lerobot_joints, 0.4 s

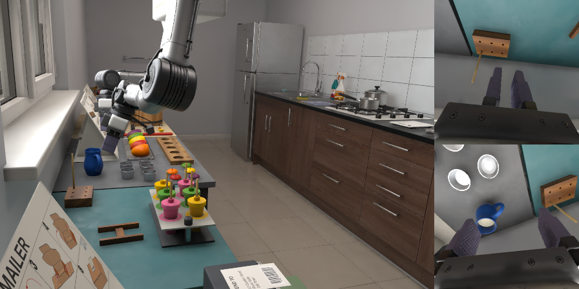R joints -20 18 -19 117 17 -87 35, 244 -183 984, 1 15 -99, 18 97 15, 94. L joints 13 28 -81 111 -5 -80 78, 249 65 973, 38 -3 -93, 9 100 0, 19. Torso joints 667. Base. Camera 265 1199 1262, -30 -92 -24, -95 30 4
{"right_j1.pos": -20.2, "right_j2.pos": 18.0, "right_j3.pos": -19.1, "right_j4.pos": 116.9, "right_j5.pos": 16.8, "right_j6.pos": -87.2, "right_j7.pos": 34.8, "right_grip.pos": 100, "left_j1.pos": 12.7, "left_j2.pos": 28.5, "left_j3.pos": -81.0, "left_j4.pos": 111.3, "left_j5.pos": -4.9, "left_j6.pos": -80.1, "left_j7.pos": 77.8, "left_grip.pos": 20, "t1.pos": 666.9, "forward.pos": 0.0, "left.pos": 0.0, "turn_left.pos": 0.0}

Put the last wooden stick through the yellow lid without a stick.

{"right_j1.pos": -20.2, "right_j2.pos": 18.0, "right_j3.pos": -19.0, "right_j4.pos": 117.0, "right_j5.pos": 16.9, "right_j6.pos": -87.3, "right_j7.pos": 34.8, "right_grip.pos": 100, "left_j1.pos": 18.8, "left_j2.pos": 16.2, "left_j3.pos": -78.8, "left_j4.pos": 96.7, "left_j5.pos": 0.1, "left_j6.pos": -78.3, "left_j7.pos": 74.2, "left_grip.pos": 20, "t1.pos": 666.4, "forward.pos": 0.0, "left.pos": 0.0, "turn_left.pos": 0.0}
